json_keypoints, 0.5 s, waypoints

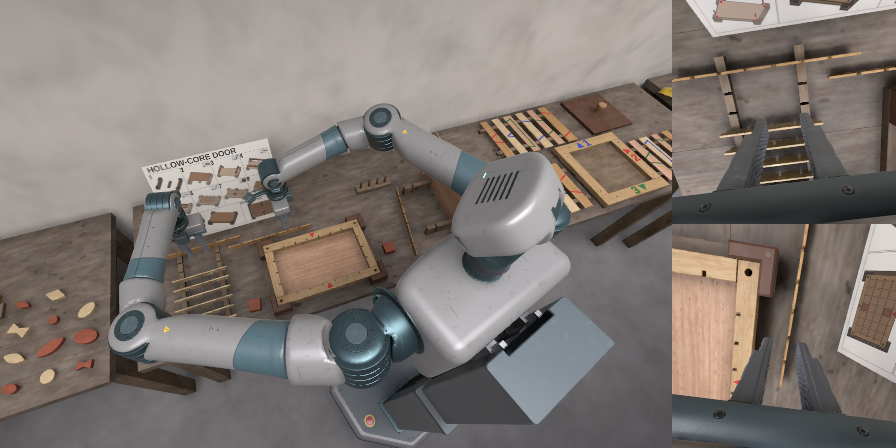R 611 143 921, -1 -1 -100, 97 -26 -1, 30. L 660 437 941, 0 0 -100, -25 -97 0, 40. Base. Camera 15 349 1904, 42 -31 -85, -57 -82 2
{"right": {"points": [612.9, 144.3, 1041.2, 587.2, 149.0, 921.5, 635.1, 136.1, 921.0]}, "left": {"points": [659.9, 437.5, 1061.3, 652.0, 407.9, 941.4, 667.4, 466.3, 941.2]}, "base": [0.0, 0.0, 0.000]}

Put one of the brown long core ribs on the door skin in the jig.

{"right": {"points": [623.1, 154.3, 958.6, 599.4, 160.4, 838.6, 647.2, 147.5, 838.7]}, "left": {"points": [659.4, 436.9, 1062.1, 651.6, 407.3, 942.2, 666.9, 465.7, 941.9]}}
